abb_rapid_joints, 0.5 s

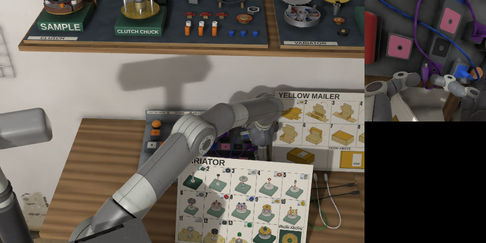R joints 70 61 3 53 -7 68 -79, 402 -697 906, 26 -6 -97, 94 -23 26, 20, tips 0 -22 158, 30 124 157, 0 21 160, -30 123 158. Torso joints 754. Base. Camera -694 62 2160, 71 -29 -64, -40 -92 -2
MoveAbsJ [69.7,60.7,3.2,53.0,-7.4,68.4,-78.6], vmax, fine, tool0;
g_MoveTo 19.7;
Set_thumb [0.0,-22.4,158.2];
Set_index [30.3,124.4,157.0];
Set_middle [0.0,20.6,160.0];
Set_ring [-30.3,123.3,158.2];
Set_torso [753.7];
Set_base [0.0,0.0,0.0];

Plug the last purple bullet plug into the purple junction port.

MoveAbsJ [69.8,60.6,3.3,53.2,-7.4,68.2,-78.6], vmax, fine, tool0;
g_MoveTo 8.1;
Set_thumb [0.0,-16.4,158.2];
Set_index [30.3,124.7,156.8];
Set_middle [0.0,15.6,160.1];
Set_ring [-30.3,124.3,157.2];
